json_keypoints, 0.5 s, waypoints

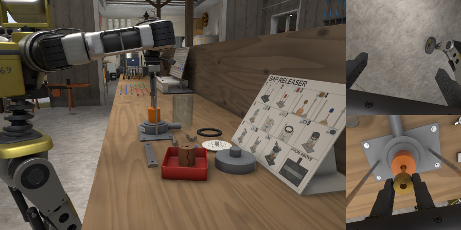R 467 -140 183, 0 0 -100, -56 -83 0, 29. L 160 553 252, 0 0 -100, 0 -100 0, 110. Base. Camera -244 -986 342, 68 70 -23, 71 -70 -1
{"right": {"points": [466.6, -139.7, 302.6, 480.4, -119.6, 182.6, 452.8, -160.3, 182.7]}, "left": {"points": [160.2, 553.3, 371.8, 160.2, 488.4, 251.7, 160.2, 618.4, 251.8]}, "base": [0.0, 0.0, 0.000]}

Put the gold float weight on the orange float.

{"right": {"points": [466.8, -140.1, 257.3, 477.8, -123.9, 137.3, 455.7, -156.6, 137.3]}, "base": [-0.1, -0.1, 0.000]}
